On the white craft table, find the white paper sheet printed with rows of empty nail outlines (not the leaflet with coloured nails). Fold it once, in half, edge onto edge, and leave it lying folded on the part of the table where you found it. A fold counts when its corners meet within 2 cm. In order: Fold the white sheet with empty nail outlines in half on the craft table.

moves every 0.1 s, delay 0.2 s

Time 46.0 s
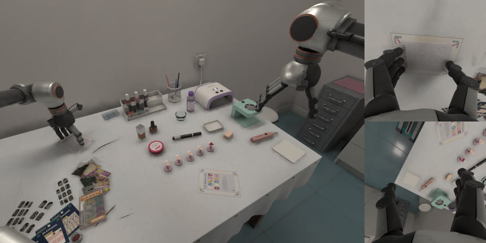C538 R578577364500600500407500536126t500425645i523574647m500574647r477574647e613531287 L376642395500600500587500451090t500555645i523447647m500447647r477447647e370558317

L500504500
hold
hold
Lt500497500i500502500m500502500r500502500
Lt500491500i500508500m500508500r500508500
L500503500t500487500i500511500m500511500r500512500
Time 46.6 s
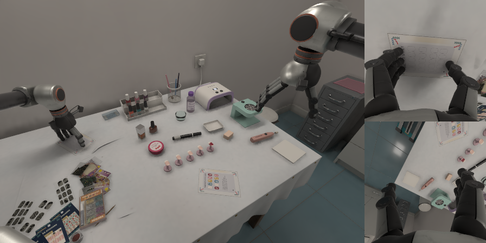C538 R578577364500600500407500536126t500425645i523574647m500574647r477574647e612531287 L376643396499600501587501451090t500555645i523447647m500446647r477446647e370558317

Lt500489500i500512500m500512500r500512500
Li500512500m500512500r500512500
Lt500494500i500512500m500512500r500512500
Lt500495500i500512500m500512500r500512500
Lt500493500i500512500m500512500r500512500
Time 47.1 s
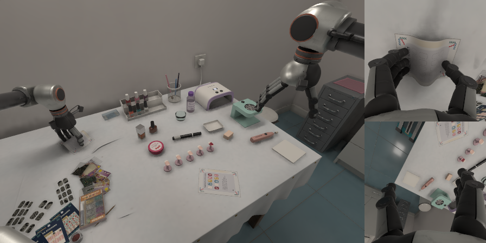C538 R578577364500600500407500536126t500425645i523574647m500574647r477574647e612531287 L376643396500600501587501451067t500545645i523460647m500460647r477460647e370558317

Lt500490500i500511500m500511500r500512500
Lt500488500i500505500m500505500r500505500
Lt500488500i500505500m500505500r500505500
Lt500499500i500501500m500501500r500501500
Lt500497499i500505499m500504499r500504499
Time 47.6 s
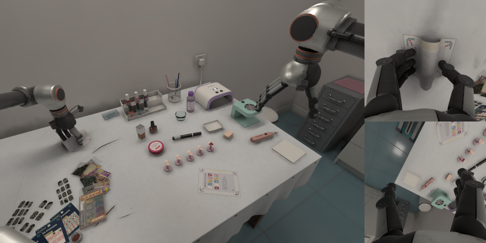C538 R578577364500600500407500536126t500425645i523574647m500574647r477574647e612531287 L376643396500600501587501451047t500536645i523471647m500471647r477471647e370558317

Lt500493498i500507499m500506499r500506499
Lt500491498m500507499r500507499
L499502500
Lt500494499i500504500m500505500r500505500
Lt500495500i500505500m500504500r500504500
L500501499m500504500r500504500
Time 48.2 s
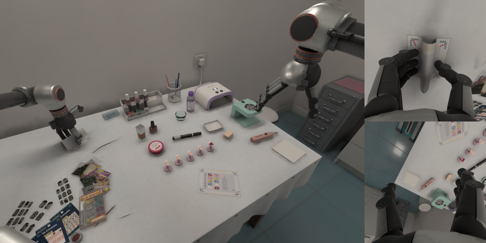C538 R578577364500600500407500536126t500425645i523574647m500574647r477574647e612531287 L376643396500600500587500451032t500528644i523478646m500478646r477478646e370558317

Lt500499500
Li500502500
L500500500i500502500m500502500
L500497500t500497500i500503500m500503500r500503500
L500492500
